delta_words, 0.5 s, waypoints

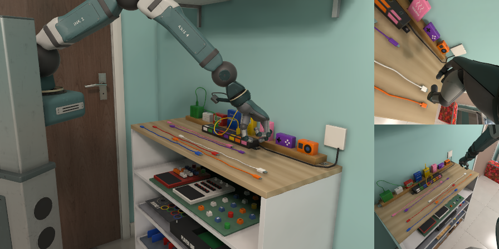R 214 294 947, 1 95 -30, 94 9 32, 10, tips 17 29 106, 18 65 108, 6 44 74. Base. Camera 376, 0 24 97, 100 -1 0

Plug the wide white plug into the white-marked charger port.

R right 23 down 39 near 30 tipnear 1 open 1t500499500i499500500m500500499 B500500500
